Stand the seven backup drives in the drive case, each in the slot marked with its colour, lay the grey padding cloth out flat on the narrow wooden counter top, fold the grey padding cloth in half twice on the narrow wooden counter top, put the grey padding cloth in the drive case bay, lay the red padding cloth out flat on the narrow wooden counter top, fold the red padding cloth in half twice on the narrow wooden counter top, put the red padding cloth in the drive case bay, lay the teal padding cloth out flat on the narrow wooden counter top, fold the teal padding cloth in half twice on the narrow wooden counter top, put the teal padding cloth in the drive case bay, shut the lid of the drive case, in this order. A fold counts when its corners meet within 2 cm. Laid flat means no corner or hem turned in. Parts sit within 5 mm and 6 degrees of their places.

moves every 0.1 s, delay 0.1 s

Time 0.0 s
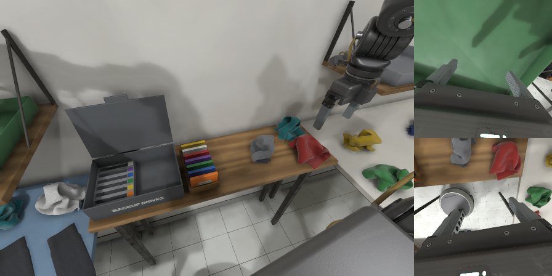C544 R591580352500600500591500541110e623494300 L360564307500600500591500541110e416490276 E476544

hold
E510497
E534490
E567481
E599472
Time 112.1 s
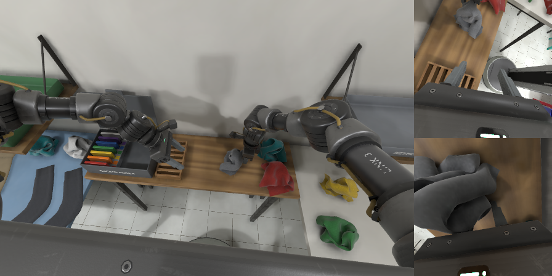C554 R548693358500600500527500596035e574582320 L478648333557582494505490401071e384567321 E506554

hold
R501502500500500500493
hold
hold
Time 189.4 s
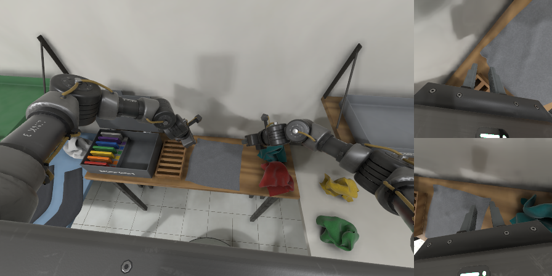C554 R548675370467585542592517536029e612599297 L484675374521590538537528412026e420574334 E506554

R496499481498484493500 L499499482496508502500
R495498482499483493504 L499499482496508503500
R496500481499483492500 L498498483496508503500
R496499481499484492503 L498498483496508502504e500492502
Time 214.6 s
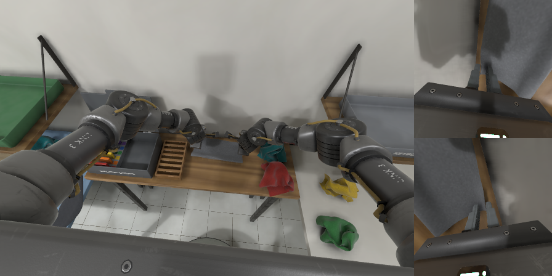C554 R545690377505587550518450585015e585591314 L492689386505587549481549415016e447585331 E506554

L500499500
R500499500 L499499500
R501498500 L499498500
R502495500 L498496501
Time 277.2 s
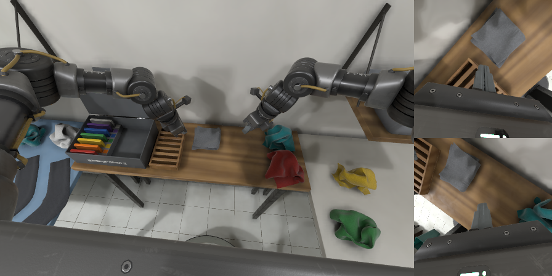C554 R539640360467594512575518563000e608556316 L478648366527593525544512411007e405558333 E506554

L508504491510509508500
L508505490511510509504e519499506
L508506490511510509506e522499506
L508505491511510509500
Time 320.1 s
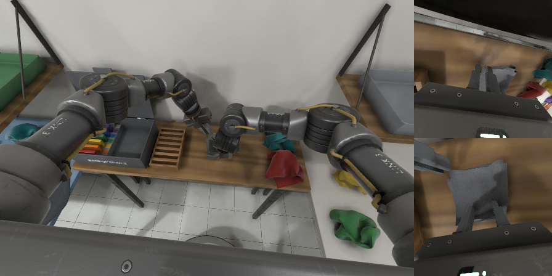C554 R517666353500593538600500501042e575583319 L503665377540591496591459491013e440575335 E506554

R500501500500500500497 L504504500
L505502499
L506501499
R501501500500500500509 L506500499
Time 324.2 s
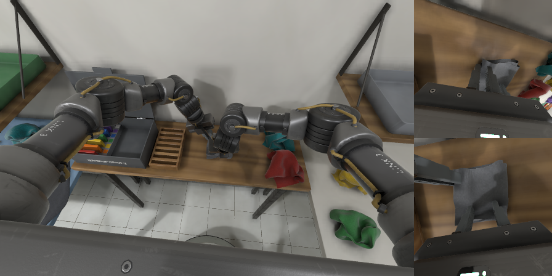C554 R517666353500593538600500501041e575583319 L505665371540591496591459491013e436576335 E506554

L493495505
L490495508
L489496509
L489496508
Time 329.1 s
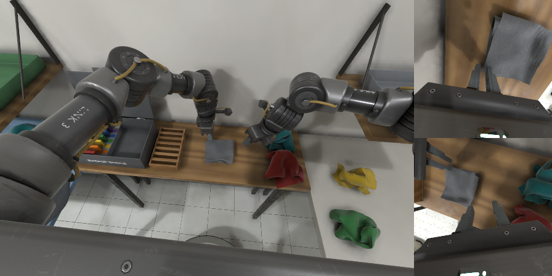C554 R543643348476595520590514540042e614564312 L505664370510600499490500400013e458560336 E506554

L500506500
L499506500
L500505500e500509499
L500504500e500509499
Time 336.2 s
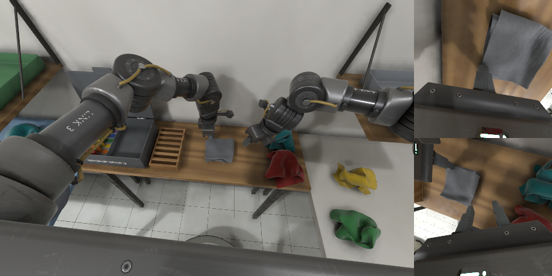C554 R543643348476595520590514540042e614564312 L506665369508600499490500400000e460564335 E506554

L502494497
L501496497
hold
hold
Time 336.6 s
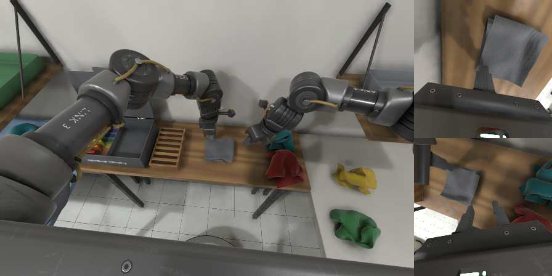C554 R543643348476595520590514540042e614564312 L507663368508600500490500400000e459561336 E506554

hold
L499499499499497499506
L498498499498493499508
L496498499498488498500
L496497498498485498503
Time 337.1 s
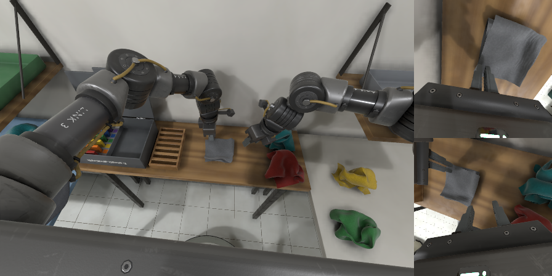C554 R543643348476595520590514540042e614564312 L507662367509600499495499400006e457562336 E506554

L495497498497484498500
L496496498497483498500
L496496498497483497500
L496497497497483497505
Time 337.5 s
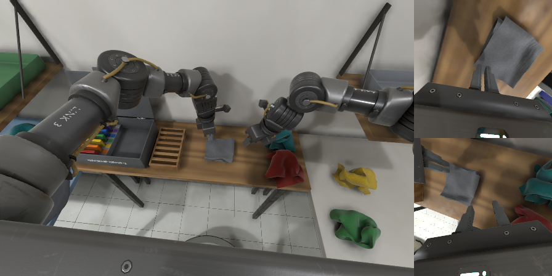C554 R543643348476595520590514540042e614564312 L505661367512599498517495402008e452563337 E506554

L495497497497483498500
L495497498497483498503
L496496498497484498500
L496497498497484498500e486500500
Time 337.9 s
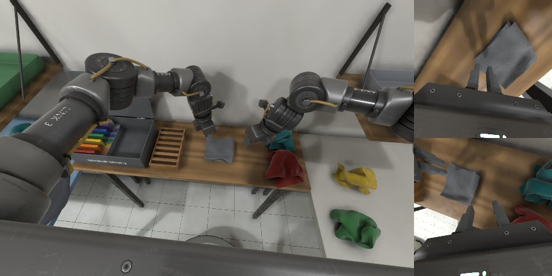C554 R543643348476595520590514540042e614564312 L503660366517599497540491409016e446564337 E506554

L496497498497484498500
L495498498497483498500
L496499497496483497500
L497501498496484497500
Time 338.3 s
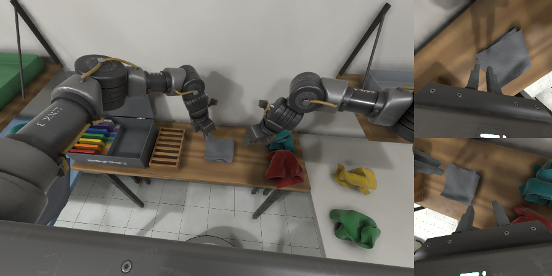C554 R543643348476595520590514540042e614564312 L502659365520598497560486421016e440565338 E506554

L497503498495484498500
L497504497495484498500
L498503497495484498500
L498503498495484497500
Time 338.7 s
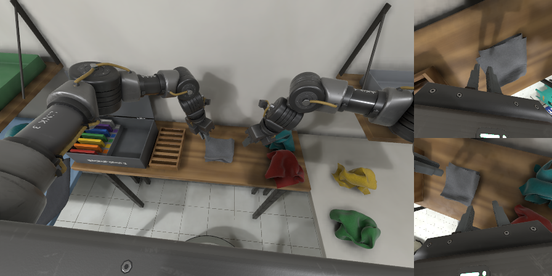C554 R543643348476595520590514540042e614564312 L500660364524597496576479438016e436569337 E506554

L497503498495484497500
L497504498495484497500
L498503498495484498500
L498503497495483498500
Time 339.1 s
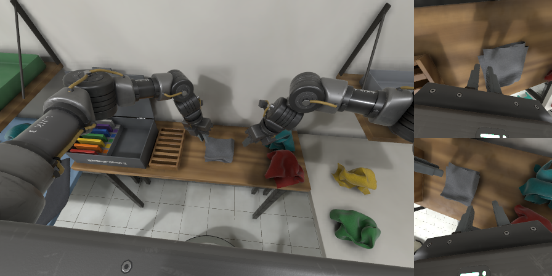C554 R543643348476595520590514540042e614564312 L499661363529596495588471461016e431574335 E506554

L498502498496483498500e489506497
L498503497496485497500
L497503498496487498500
L498502498497491498500
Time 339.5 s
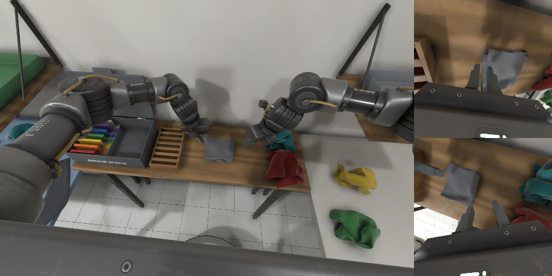C554 R543643348476595520590514540042e614564312 L498662362532595496593467481016e427576334 E506554

L500501500498495499500
hold
hold
hold
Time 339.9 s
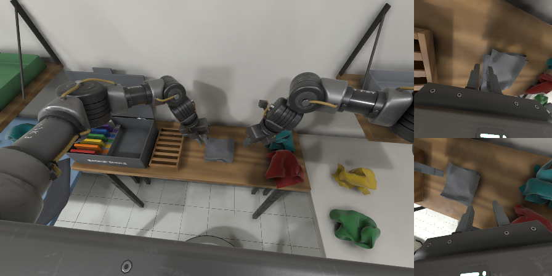C554 R543643348476595520590514540042e614564312 L498663362534594496593466491016e426578334 E506554

hold
R497502501502496501494
R494506503504492501488 L501500500500500501500
R491509504505488502500 L501501501
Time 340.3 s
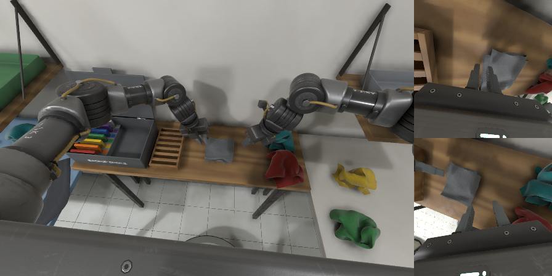C554 R542644349475595520589514544042e614565312 L498663362534594496593466491016e426578334 E506554

R489510504506485502483 L502501501500500502500
R489513503506484503500 L502502501
R490515502506484503494e501511497 L504501501501500502500
R491511505507484503500e501507498
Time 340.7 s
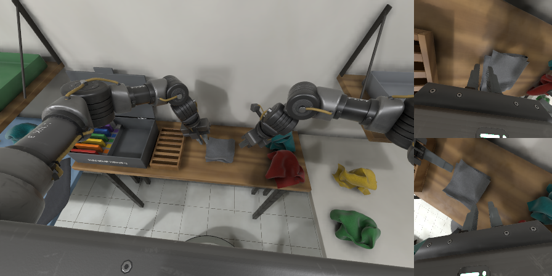C554 R538648350468592522577512562018e615569311 L499664363532595496594468491016e429577334 E506554

R488510504507484503494 L502500501500500501500
R486510503507484503500 L500501502500500501500
R487510504507484503496 L501502502500500501500
R487511504507484503500 L501502501500500502500
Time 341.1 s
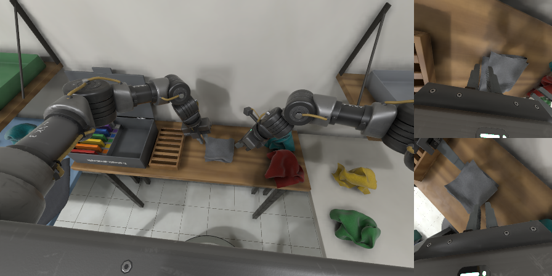C554 R533652352459589523561508579006e614572310 L499663363531595497595469490016e430577334 E506554

R488511504507484503494 L502501500
R488511503507484503500 L502500501
R489514500506485502500 L501502502500500501500
R500500501500500500500 L500500500500500500500
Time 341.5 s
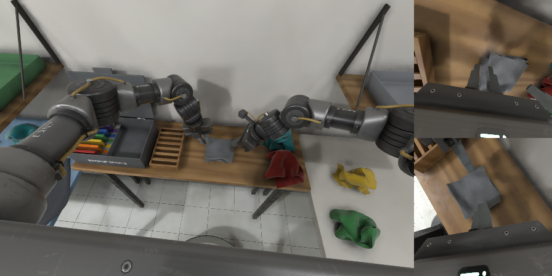C554 R529655355453585522545502589000e613575310 L500664364529596497595471490016e432577335 E506554

hold
L500499501
R501501501
hold
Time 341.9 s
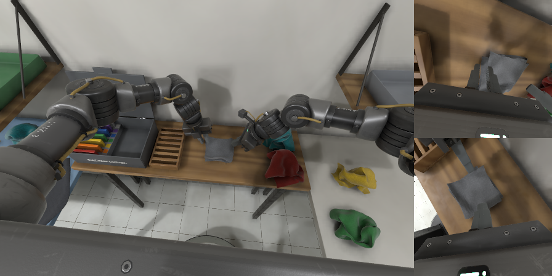C554 R529654355453585522545502589000e613575311 L500663364529596497595471490016e431577335 E506554

hold
R500498500500501499500
R499496498501502497500 L501502501
R496492496502503494500 L501502502500500501500
R494490493501504492500 L500502502
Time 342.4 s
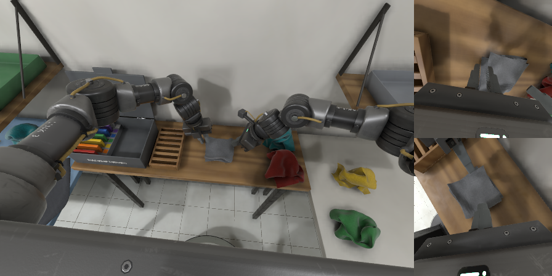C554 R528653354455586524546500589000e612574310 L500664364529596497595471490016e431577335 E506555

R493488491502504490500 L500501501500500501500
R495489491503505490500 L500501500
R496495494505505489500 L501501500500500501500
R498501497506505487500
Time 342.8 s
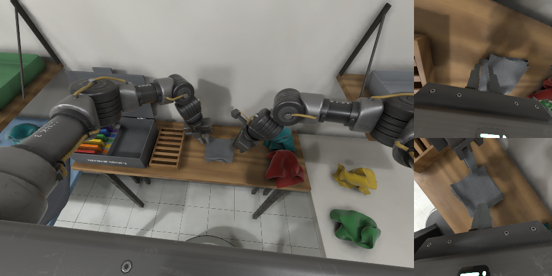C554 R526649351469590530552490585000e604569316 L500665364528596497596472490016e433577335 E506554

R498505498507504486500
R498507498508504486500
R498509499509504487500
R498512500508503489500
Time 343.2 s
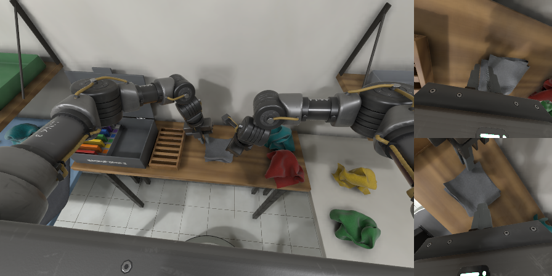C554 R526651350486591539553474581000e594568320 L500665364527596497596473490016e434577335 E506554

R499516500506502492500e473507504 L500500500
R499518500504502494500
R499519500503502496500
R499518499503501497500 L500501500
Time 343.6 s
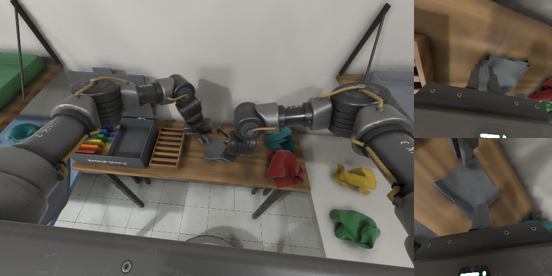C554 R525658350499588548552460575000e581573322 L500665364527596497596473490016e434577335 E506554

R500514500 L500502500
R500511500501500499500 L500503500
R500508500 L500503500
R500508499 L500503500
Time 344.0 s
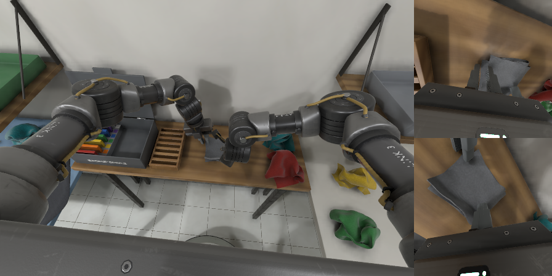C554 R525663350501587550551457574000e580576321 L500666364527596497596473490016e434577334 E506554

R500506499 L500503499
R500505500 L500502499
R500503500
hold
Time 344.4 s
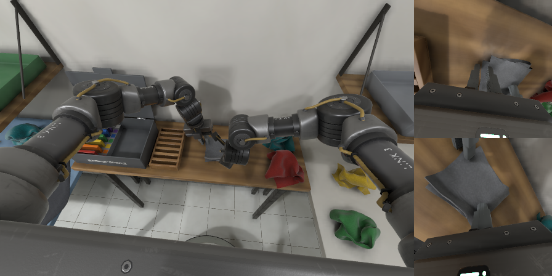C554 R525666350502587550551456574000e580578320 L500667364527596497596473490016e434578334 E506554

L500501500
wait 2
L501501500
L502501500
L504501500
L506501499
L508501499
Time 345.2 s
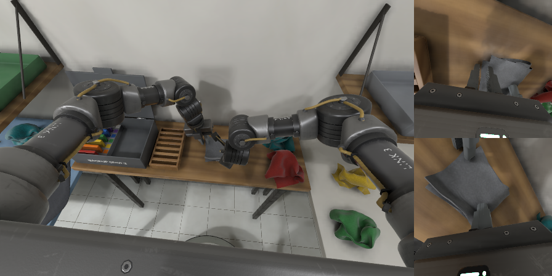C554 R525666350502586550551456574000e580578321 L500667364527596497596473491017e435578335 E506554

L508501499
L508501500
L508501500
L507501500
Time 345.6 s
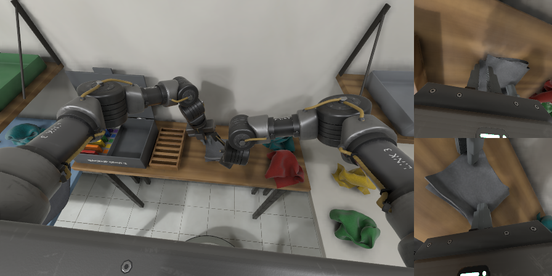C554 R525666350502586550551456574000e580578321 L503667364527596497596473490017e437578335 E506554

L506501500
L505501500
hold
L503501500
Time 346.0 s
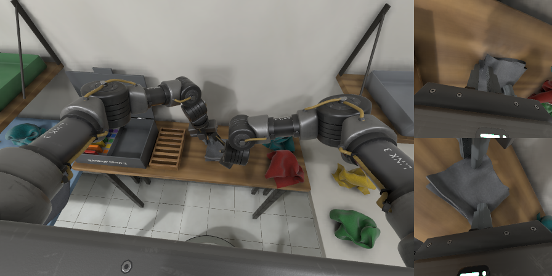C554 R525666350502586550551456574000e580578321 L505667364527596497596473491016e439578334 E506554

hold
hold
L499500500
L497499500
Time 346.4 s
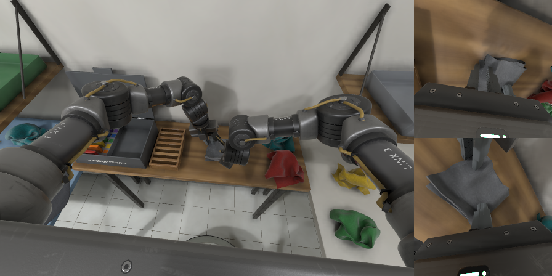C554 R525666350502586550551456574000e580578321 L505667364527596497596473490016e439578334 E506554

R500500500 L495497501501502500500
R500498500 L493495502501505501503
R500495500 L493495502502509502500
R501491500 L493495502503513502500
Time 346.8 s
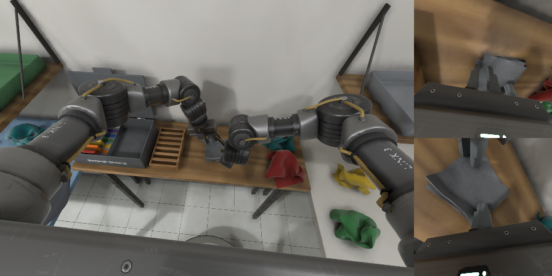C554 R525665350502587550551456574000e580578320 L504666364527596497595473487016e438577335 E506554

R500489500 L494495502504516502500
R500488500 L493494502504517503500
R500488499 L493495502504517503500
R500488500e499488504 L494494502504517503500
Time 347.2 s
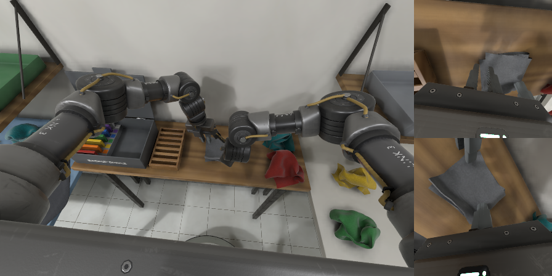C554 R525661350501587550551457574000e580576321 L501664365523597497592477467019e438574336 E506554

R500489500e497487504 L495495502504517503500
R501490499500501500500e497487504 L496496501504517503500
R503490498499503502500e501486503 L496497501504517503500
R505491498498505504500e506487502 L498498501503517503500
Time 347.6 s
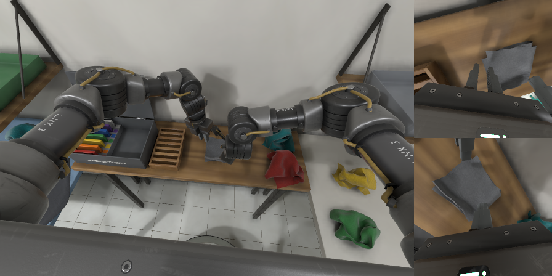C554 R525657350501587550552457574000e579571322 L499662366518598497581484444019e439570337 E506554

R507492497498506505500e510489501 L500499501502517503500
R508493496497506505500e512494499 L501500501501517502500
R508493497497506505500e513496498 L501500501502517502500
R508493497498506505500 L500501501502517503500
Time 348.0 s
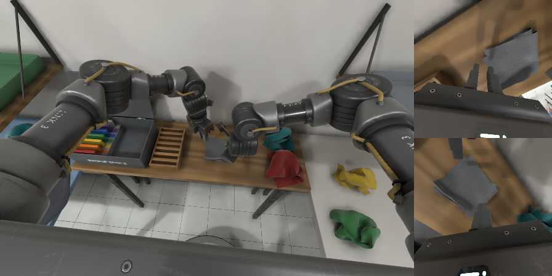C554 R527653349500588547560462571000e583566323 L498661366514599497566488426019e443567337 E506555

R507493497498506505500 L500500501502517503500e512491500
R507492497498506505500 L501500501502517502500
R507492497497506505500 L501500501502517502500
R507493496497506505500 L501500501501517503500
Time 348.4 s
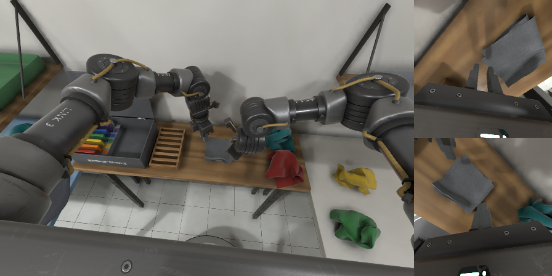C554 R530650348497589545568469566000e589565322 L498661367510599497546493412019e447564337 E506554

R507493496497507505500 L500500502502517503500
R508493496498507505500 L500500502502517502500
R507492497498506505500 L500500501502517502500
R507492497498506505500 L501500501502517503500
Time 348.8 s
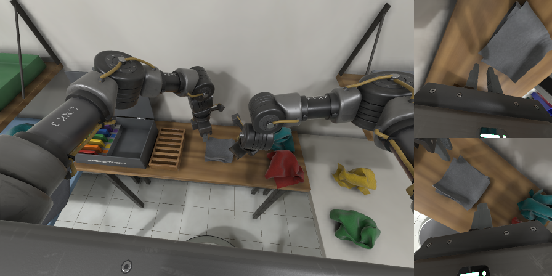C554 R534647346495591542577477560000e595563320 L499662367505600497521496402019e452562337 E506554

R507493497498506505500 L501500501502517503500
R507493497497506505500 L501500501502517502500
R506494497498505504500 L500500501501514502500
R504495498499504503500 L500500500501510502500
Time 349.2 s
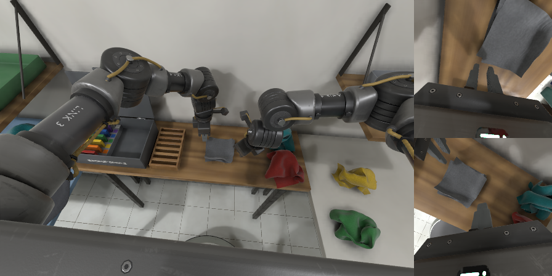C554 R536644345492592539582484554000e600562319 L499662368502600499500499400019e455561337 E506554

L500500500501505501500
hold
R500500500
hold
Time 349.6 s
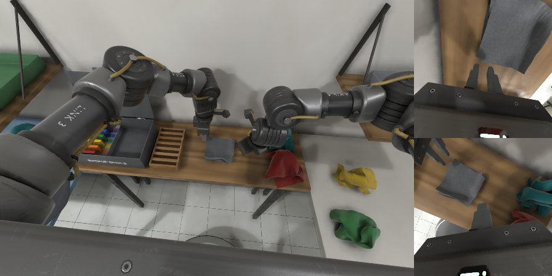C554 R537643344491592539585487552000e602562318 L499662368500600500490500400019e457560336 E506554

hold
L501504500
L503508499
L504511499
L504511500
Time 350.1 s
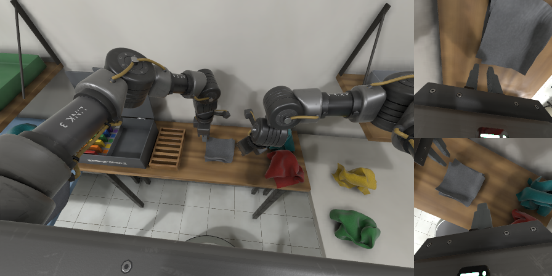C554 R537643344491592539585487552000e602562318 L499663368500600500490500400019e458562336 E506554

L502509500
L501508499
L500506500
L500504500
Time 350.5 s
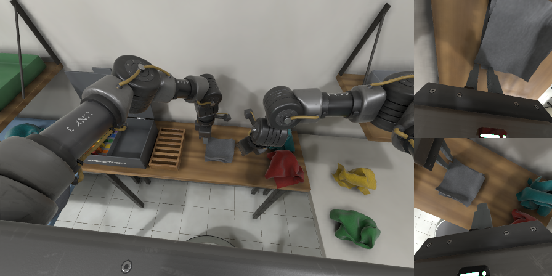C554 R537643344491592539585487552000e602562318 L500667368500600500490500400019e460565335 E506554

hold
hold
L500504500500500500492
hold
hold
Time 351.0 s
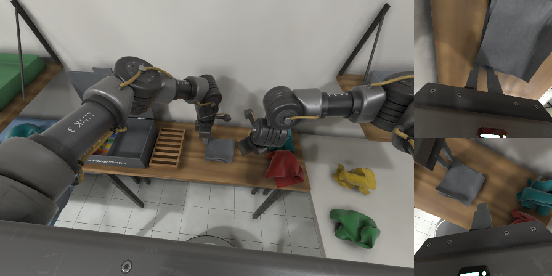C554 R537643344491592539585487552000e602562319 L501667368500600500490500400019e460565335 E506554

hold
L499504500500500500494
L499504500500500500494
hold
